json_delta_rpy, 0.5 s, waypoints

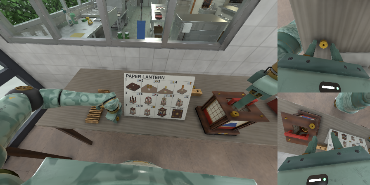R 352 -366 1131, 1 -1 -100, -50 86 -1, 46. L 384 175 824, 0 0 -100, 98 -22 0, 46. Base. Camera 127 6 1418, 64 5 -77, 8 -100 0

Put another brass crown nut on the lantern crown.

{"right": {"position": {"x": 0.0, "y": 0.1, "z": 0.0}}, "left": {"position": {"x": 0.3, "y": -0.1, "z": -2.0}}, "base": {"forward": -0.1, "left": 0.0, "turn_left": 0.0}}
